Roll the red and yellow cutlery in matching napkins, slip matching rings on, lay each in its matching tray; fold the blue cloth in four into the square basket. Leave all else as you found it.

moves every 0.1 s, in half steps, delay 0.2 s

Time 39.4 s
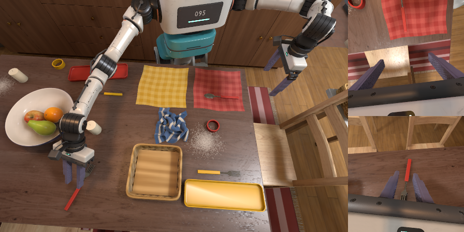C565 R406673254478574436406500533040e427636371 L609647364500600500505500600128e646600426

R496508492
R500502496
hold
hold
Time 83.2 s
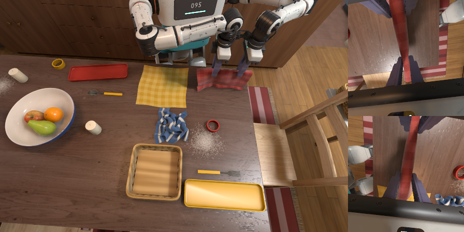C565 R551659386500600500496500400032e478605375 L582658385500600500505500600018e638601434

hold
hold
hold
hold
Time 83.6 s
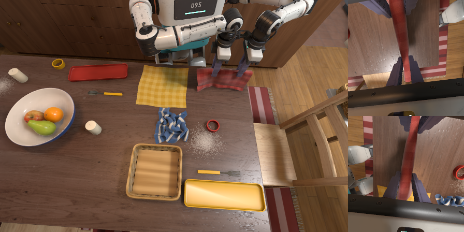C565 R551659386500600500496500400032e478605375 L582659385500600500505500600018e638601434

R500502496 L500502496
R498502490 L500502490
R499506480 L499506480
R499508472 L499508472
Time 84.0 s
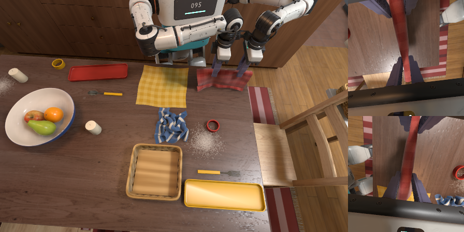C565 R551659386500600500496500400032e478605375 L582659384500600500505500600018e638601434

R499510466 L499510466
R497514464 L497512464
R497516466 L497516466
R497518466 L497518466
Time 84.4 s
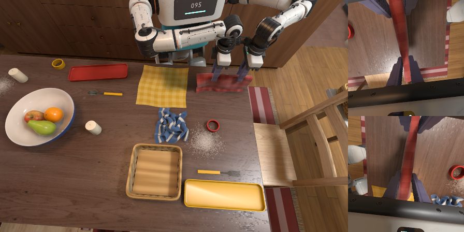C565 R551661379500600500496500400032e477606375 L582661378500600500505500600018e636602431

R499520466 L499520466
R499522468 L499522468
R499524470 L499522470
R497524470 L497524470e485502485
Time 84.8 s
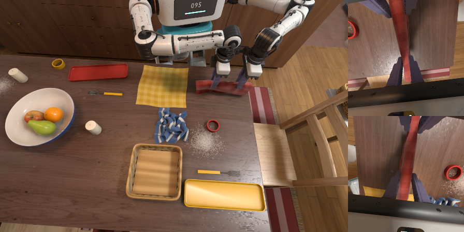C565 R551665372500600500496500400032e477608374 L582665370500600500505500600018e632604426

R497526472 L497528472
R499530474 L499528474
R501530476 L499530476
R499530478e500510498 L499530478
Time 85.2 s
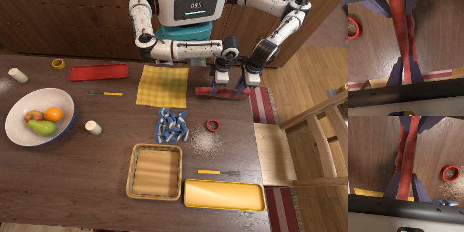C565 R550671365500600500496500400032e476611374 L581671364500600500505500600018e629606423

R499530480e498508500 L499530480
R499530482e500508500 L499530482
R501528484e504512500 L501530484
R501526486 L501526486
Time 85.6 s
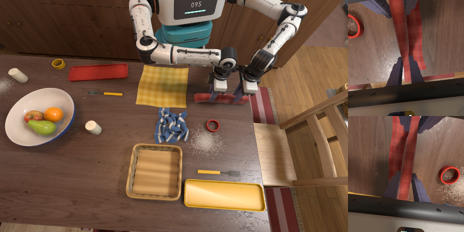C565 R550678360500600500496500400032e476614374 L581678359500600500505500600018e626608420

R498524488 L498524488
R498522488 L498520488
R498518490 L500518490
R500514492 L500514490
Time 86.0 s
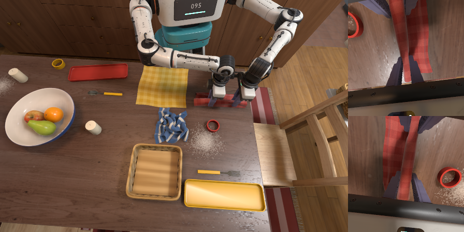C565 R550684357500600500496500400032e477617374 L581684356500600500505500600018e624612418

R500508494 L500508492
R500504496
R500502498 L500500498
hold
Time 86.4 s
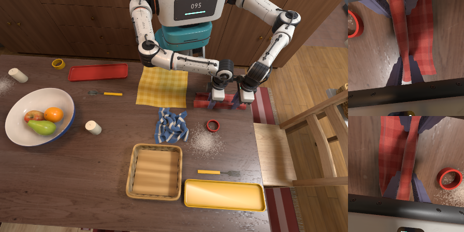C565 R550686356500600500496500400032e477619374 L581686354500600500505500600018e622614417

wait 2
R500502500 L500502500
R500504498500500500497
L500502498
hold
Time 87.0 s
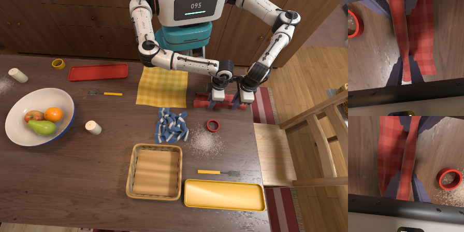C565 R550687355500600500495500400032e477619374 L581687354500600500505500600018e622614417

hold
hold
hold
hold
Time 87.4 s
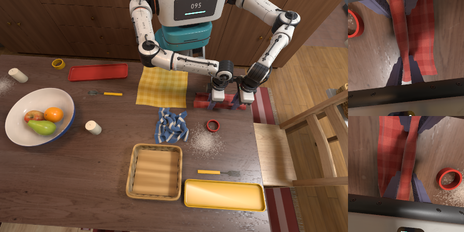C565 R550687355500600500495500400032e477619374 L581687354500600500505500600018e622614416

R500500500500500500514 L500500500500500500520
hold
hold
hold
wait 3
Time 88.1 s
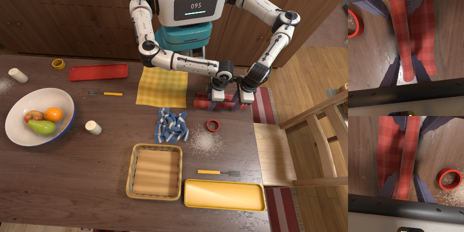C565 R550687355500600500495500400046e477619374 L581687354500600500505500600038e622614416

hold
R500494500 L500494500
R500486500 L500488500
R500476502 L500476502
R500466502500500500496 L500468502500500500497
R496462508 L502464508
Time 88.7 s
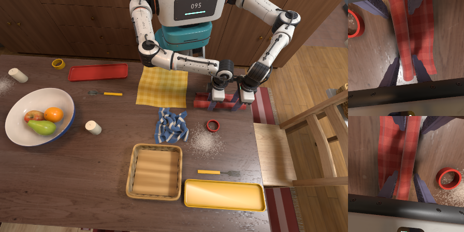C565 R550686355500600500495500400046e477618374 L581686354500600500505500600038e622614416

R493464516 L505466516
R491470526 L507470524e519476517
R489478534500500500497 L509478532500500500497e525482521
R487484535 L509484536
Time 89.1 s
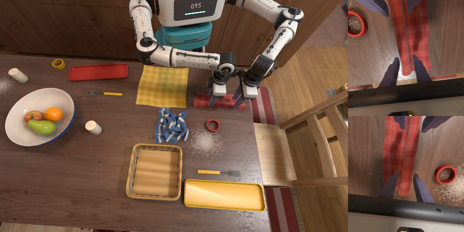C565 R549678357500600500495500400042e476615374 L582678356500600500505500600035e624611418

R487488533502500500497 L509490534502500500497
R491492526 L507492522
R493496516500500502497 L503494514500500500497
hold
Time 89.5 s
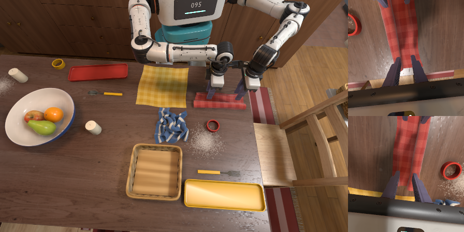C565 R547674365501600500495500400036e472613373 L583674363500600500505500600029e629608423

R500500502500500500497
hold
R500500500502500500497
hold
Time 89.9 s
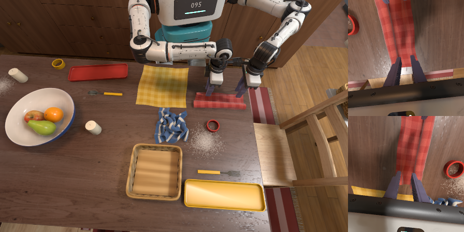C565 R546673367500600500495500400030e471613373 L584673365500600499505501600026e631607424

R500500500500500500497 L500500500502500500497
hold
hold
L500500502
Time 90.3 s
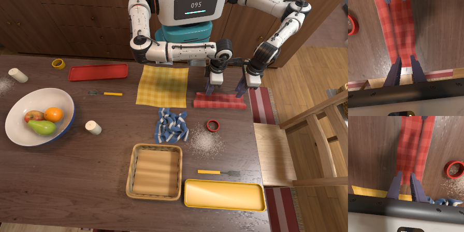C565 R546673367500600500495500400024e471613373 L584673365500600500505500600026e630608424

R500500504 L500500504 B502500500
R498500510 L498500510 B505500500
R495500514 L497502514 B508500500
R495500520 L495500520 B510500500
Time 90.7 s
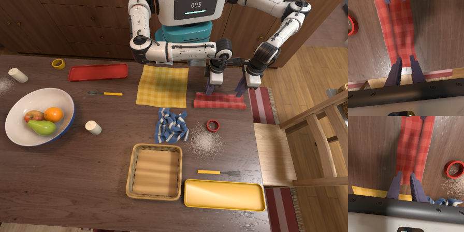C565 R546673367500600500495500400024e471613373 L584673365500600500505500600023e631608423

R495500524 L495500524 B512500500
R493500526 L495500526 B513500500
R493502526 L493500526 B514500500
R493500526 L493500524 B513500500
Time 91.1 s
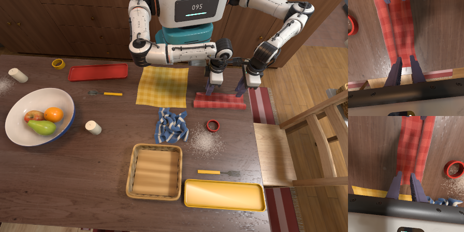C565 R546673367500600500495500400024e471613368 L584673365500600500505500600023e634608421

R495500522 L493500522 B512500500
R495500518 L495500520 B510500500
R497500514e496494500 L497500514 B507500500
R498500510 L498500508 B504500500
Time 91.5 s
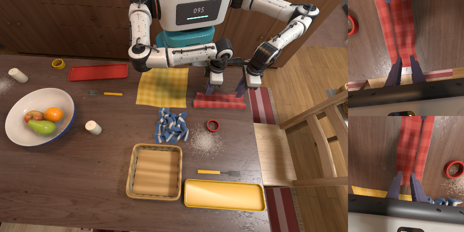C565 R546673367500600500495500400024e471614363 L584673365500600500505500600023e637608418

hold
hold
R500506504 L500506504
R500512510 L502512510
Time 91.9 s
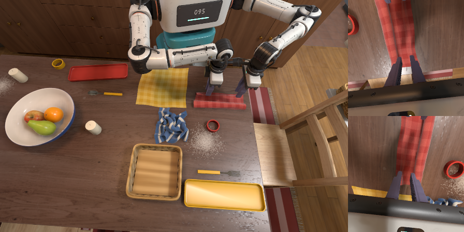C565 R546673367500600500495500400024e471613360 L584673365500600500505500600023e638608416

R501522516 L503522516
R501532522 L503532522
R501536522 L501536522
R501534516 L501534518
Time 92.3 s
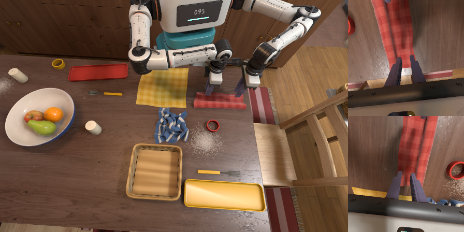C565 R546676369500600500495500400024e471614361 L584676367500600500505500600023e639609418

R500532510 L502530510
R500528504 L502526504
R500522500 L500522502
R500518500 L500518500
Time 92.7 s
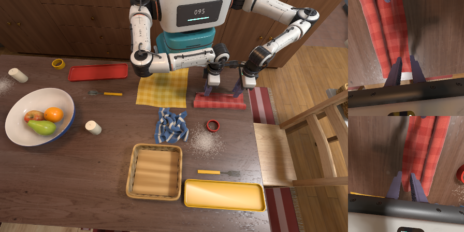C565 R546684373500600500495500400024e472619361 L585684371500600500505500600023e641613420

R500514500 L500514498
R500508500 L500508500
R500504500
L500502500
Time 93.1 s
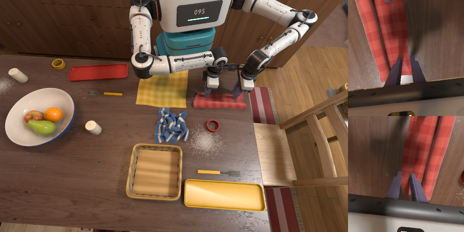C565 R546688373500600500495500400024e472621361 L585688371500600500505500600023e641615420

hold
hold
R500502500500500500495 L500502500500500500496
hold
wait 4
